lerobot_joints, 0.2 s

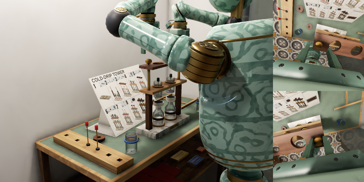R joints 116 51 -85 107 154 -132 107, 454 -247 359, 1 0 -100, -1 -100 0, 27. L joints 118 11 -81 84 156 -131 124, 456 5 401, 0 -1 -100, 0 -100 1, 54. Torso joints 301. Base. Camera -297 960 564, 63 -73 -27, -76 -65 -2
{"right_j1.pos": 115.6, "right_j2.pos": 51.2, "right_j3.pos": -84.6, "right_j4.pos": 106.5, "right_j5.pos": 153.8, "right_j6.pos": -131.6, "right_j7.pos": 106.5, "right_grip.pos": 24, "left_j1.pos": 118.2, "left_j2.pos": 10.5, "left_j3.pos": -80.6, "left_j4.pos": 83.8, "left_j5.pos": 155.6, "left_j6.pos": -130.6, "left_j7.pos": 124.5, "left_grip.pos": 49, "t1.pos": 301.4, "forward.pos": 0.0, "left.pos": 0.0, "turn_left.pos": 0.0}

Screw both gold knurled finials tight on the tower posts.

{"right_j1.pos": 114.9, "right_j2.pos": 51.4, "right_j3.pos": -84.4, "right_j4.pos": 106.7, "right_j5.pos": 153.1, "right_j6.pos": -131.2, "right_j7.pos": 106.2, "right_grip.pos": 15, "left_j1.pos": 118.1, "left_j2.pos": 10.5, "left_j3.pos": -80.6, "left_j4.pos": 83.6, "left_j5.pos": 155.5, "left_j6.pos": -130.6, "left_j7.pos": 124.4, "left_grip.pos": 49, "t1.pos": 301.1, "forward.pos": 0.1, "left.pos": 0.1, "turn_left.pos": 0.0}
